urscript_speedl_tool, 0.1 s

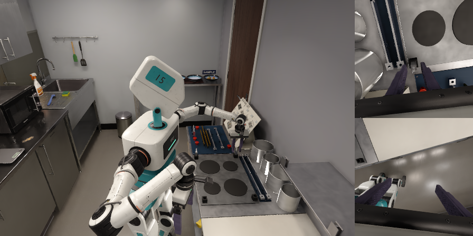R 22 736 565, 0 100 0, -35 0 -94, 128. L 433 976 1307, 0 100 0, -100 0 -4, 40. Base. Camera 1046, 0 47 88, 100 1 0

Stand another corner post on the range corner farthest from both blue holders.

speedl(in_tool([0.000, 0.000, 0.000, 0.00, 0.00, 0.00]), a=5) # right
rq_move(0) # right
speedl(in_tool([-0.006, 0.010, -0.163, 0.00, 0.00, 0.00]), a=5) # left
rq_move(175) # left
set_base([0.000, 0.000, 0.00])
